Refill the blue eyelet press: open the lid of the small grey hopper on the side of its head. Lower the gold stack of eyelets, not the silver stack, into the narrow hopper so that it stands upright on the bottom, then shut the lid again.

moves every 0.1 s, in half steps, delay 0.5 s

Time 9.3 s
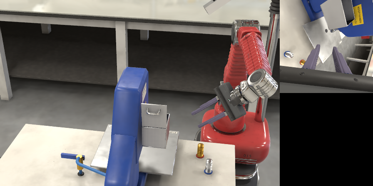C530 R553728582432570523455436562044

R520590542466516471500
R512580524482510484500
R506560509492504494500
R502532501
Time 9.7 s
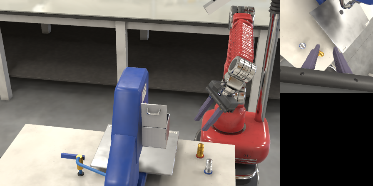C530 R559744597458590505456475586048

hold
hold
hold
hold
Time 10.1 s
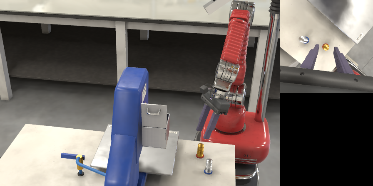C530 R563761605473596490463500593048

hold
R500498498
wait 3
R496518501500500500494
R494540501
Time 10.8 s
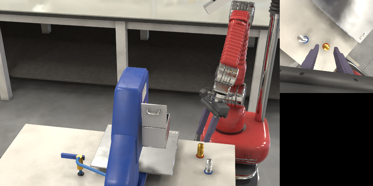C530 R563764605473596489463500593048

R492550500
R494548499
R493538497
R496526499
R498512499
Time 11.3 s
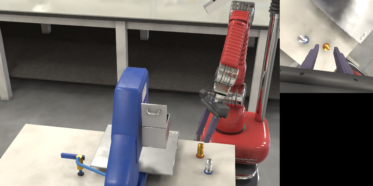C530 R563765605473596489463500593048

hold
hold
R502498501500500500477
hold
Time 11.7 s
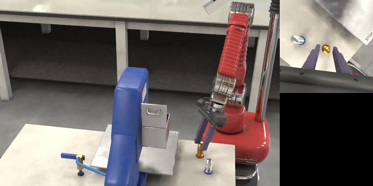C530 R561775604473596489463500593042

R500498500
hold
hold
hold
